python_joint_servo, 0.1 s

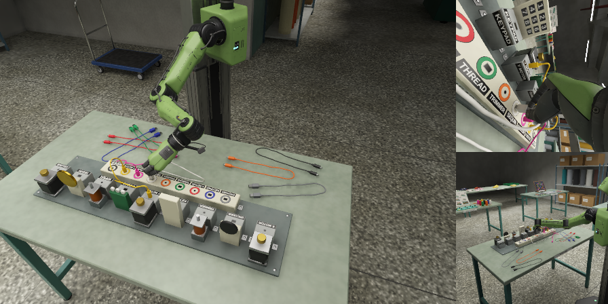R joints 14 59 78 -102 35, 345 -682 85, -61 -28 -74, 36 -93 6, 0, tips 15 37 124, 16 57 125, 6 44 74, -10 40 66. Torso joints 631. Base. Camera 1052 -982 796, -54 53 -66, 70 71 -1
arm.servo_j([0.246, 1.027, 1.369, -1.781, 0.604])
arm.gripper.move(0.000)
arm.move_thumb(0.015, 0.037, 0.124)
arm.move_index(0.016, 0.057, 0.125)
arm.move_middle(0.006, 0.044, 0.074)
arm.move_ring(-0.010, 0.040, 0.066)
torso.move(0.631)
base.move(0.000, 0.000, 0.000)

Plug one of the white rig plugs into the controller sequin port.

arm.servo_j([0.239, 1.016, 1.359, -1.764, 0.611])
arm.move_thumb(0.016, 0.047, 0.120)
arm.move_index(0.018, 0.044, 0.121)
arm.move_middle(0.006, 0.044, 0.071)
arm.move_ring(-0.010, 0.040, 0.063)
